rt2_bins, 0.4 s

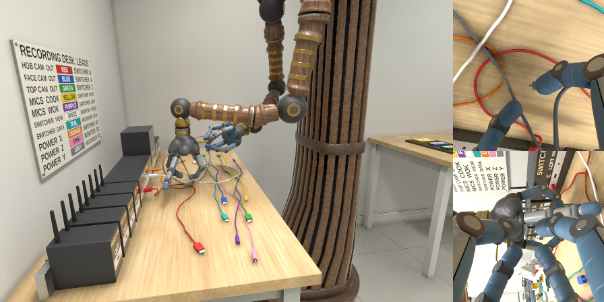R 438 -3 175, 85 50 -16, -46 56 -69, 31, tips 0 -26 179, 25 0 179, 0 25 179, -25 0 179. L 554 120 59, 0 0 -100, -87 50 0, 29, tips 0 24 163, 144 0 160, 0 -24 163, -146 0 157. Base. Camera 535 1170 436, -14 -96 -25, -99 15 -3

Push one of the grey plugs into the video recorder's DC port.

0 128 128 128 128 128 128 214 128 128 128 128 128 128 128 128 128 128 128 128 128 129 131 121 130 132 216 128 128 128 128 128 128 128 128 128 128 128 128 128 128 128
